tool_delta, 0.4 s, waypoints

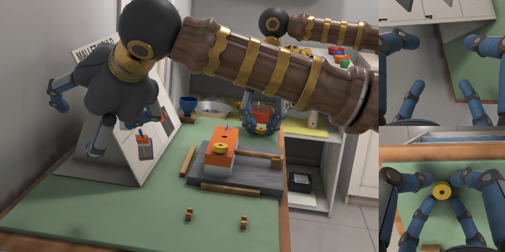R 233 436 1326, 1 100 -1, -82 0 -57, 47, tips 0 -33 179, 32 0 179, 0 34 179, -32 0 179. L -138 279 846, -34 65 68, 94 25 22, 99, tips 0 59 179, 59 0 179, 0 -59 179, -59 0 179. Camera 470, 3 32 95, 100 -8 0

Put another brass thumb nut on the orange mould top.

R500501503500500500484t500508500i491500500m500491500r509500500 L500500500500500500501t500500500i500500500m501500500r500500500
